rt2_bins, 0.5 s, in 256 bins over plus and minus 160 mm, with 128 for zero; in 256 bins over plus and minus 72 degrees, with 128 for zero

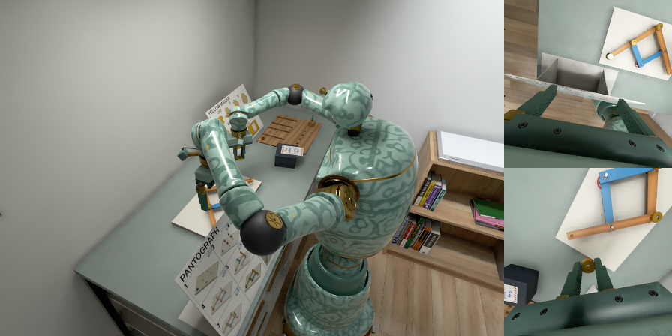R 551 -69 166, 0 0 -100, 71 71 -1, 24. L 417 343 345, 0 0 -100, 0 -100 0, 110. Base. Camera 61 849 937, 33 -71 -63, -90 -43 1

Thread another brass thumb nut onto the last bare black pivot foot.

0 144 184 68 127 128 205 255 128 128 128 128 128 128 0 128 128 128
